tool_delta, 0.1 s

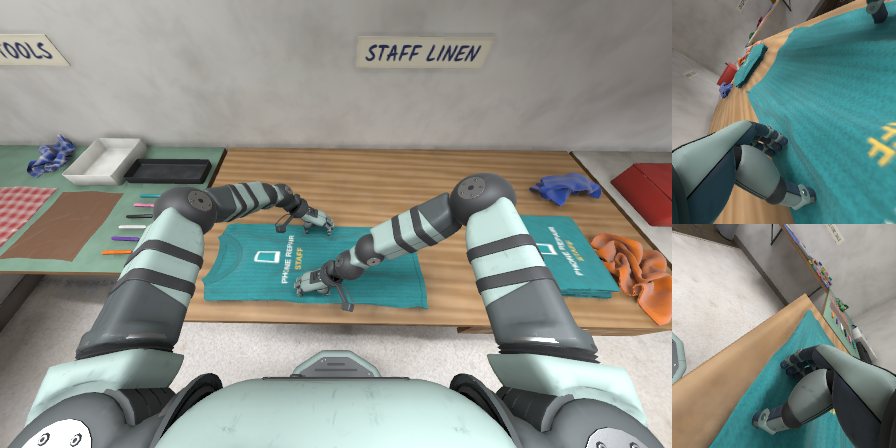R -65 674 219, 0 100 0, -100 0 2, 63, tips 12 1 104, 18 77 105, 3 77 106, -10 78 102. L -63 674 435, 0 100 2, -100 0 3, 63, tips 13 -1 105, 18 -77 105, 4 -77 105, -10 -78 102. Base. Head 0 55. Camera 1489, 0 82 57, 100 0 0

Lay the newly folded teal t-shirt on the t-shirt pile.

R500500501500500500497t500503500i500499500m500500500r500496500 L501501504500500500499t500500500i500501500m500500500r500504500 B500500500
